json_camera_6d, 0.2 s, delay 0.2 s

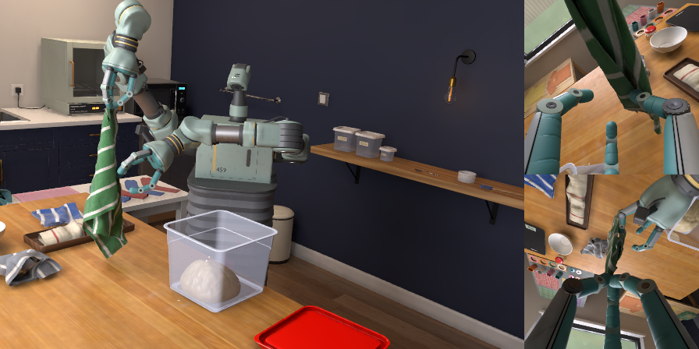R -404 -189 1426, -26 96 7, 59 21 -78, 0, tips 0 -9 146, 4 1 143, -6 6 145. L -375 10 1459, -72 57 -40, -61 -26 75, 60, tips 0 38 146, 33 -19 146, -33 -19 146. Base. Camera 1579, 9 -96 -25
{"right": {"position": [-0.404, -0.189, 1.426], "rotation": [0.765, 0.163, 0.623, 0.589, 0.215, -0.779], "gripper": 0.000, "thumb": [0.000, -0.009, 0.146], "index": [0.004, 0.001, 0.143], "middle": [-0.006, 0.006, 0.145]}, "left": {"position": [-0.375, 0.010, 1.459], "rotation": [-0.320, -0.784, -0.532, -0.614, -0.256, 0.747], "gripper": 0.060, "thumb": [0.000, 0.038, 0.146], "index": [0.033, -0.019, 0.146], "middle": [-0.033, -0.019, 0.146]}, "base": [0.000, 0.000, 0.000]}

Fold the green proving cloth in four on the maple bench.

{"right": {"position": [-0.405, -0.189, 1.426], "rotation": [0.765, 0.164, 0.623, 0.589, 0.215, -0.779], "gripper": 0.000, "thumb": [0.000, 0.000, 0.141], "index": [-0.004, -0.002, 0.139], "middle": [0.003, -0.002, 0.138]}, "left": {"position": [-0.375, 0.010, 1.459], "rotation": [-0.320, -0.784, -0.532, -0.614, -0.256, 0.747], "gripper": 0.060, "thumb": [0.000, 0.038, 0.146], "index": [0.033, -0.019, 0.146], "middle": [-0.033, -0.019, 0.146]}, "base": [0.000, 0.000, 0.000]}
